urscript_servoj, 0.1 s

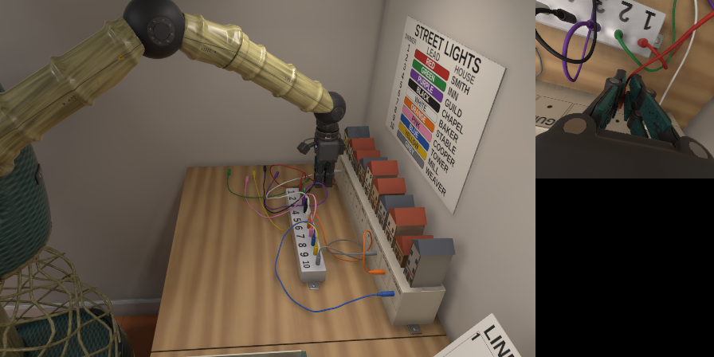R joints 123 -8 2 66 3 -55 21, 945 -96 84, 2 0 -100, 25 97 1, 9. Torso joints 558. Base. Camera 483 -939 718, 27 79 -55, 95 -32 1
servoj([2.1387, -0.1481, 0.0324, 1.1519, 0.0608, -0.9581, 0.3594])
rq_move(234)
set_torso([0.558])
set_base([0.000, 0.000, 0.0000])

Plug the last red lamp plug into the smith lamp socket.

servoj([2.1286, -0.1474, 0.0310, 1.1322, 0.0599, -0.9679, 0.3593])
rq_move(255)
set_base([0.000, 0.000, 0.0001])
